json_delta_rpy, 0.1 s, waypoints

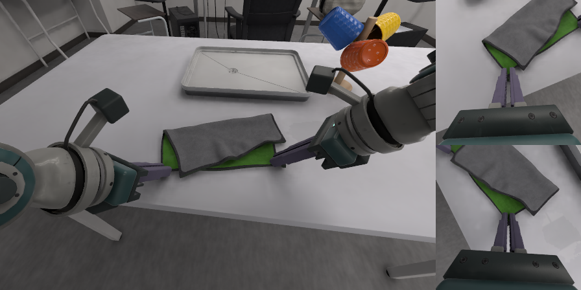R 249 -266 17, 49 11 -86, 22 -98 0, 4. L 366 -77 17, 28 -55 -79, -89 -46 0, 6. Camera 161 -48 298, 51 -40 -76, -62 -79 0

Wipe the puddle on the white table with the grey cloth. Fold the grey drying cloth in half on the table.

{"right": {"position": {"x": -1.5, "y": 1.0, "z": -2.1}, "rotation": {"roll": -0.2, "pitch": 0.5, "yaw": -0.6}, "grip": 0.07}, "left": {"position": {"x": -2.2, "y": 0.2, "z": -3.9}, "rotation": {"roll": -0.1, "pitch": 0.5, "yaw": 0.0}}}
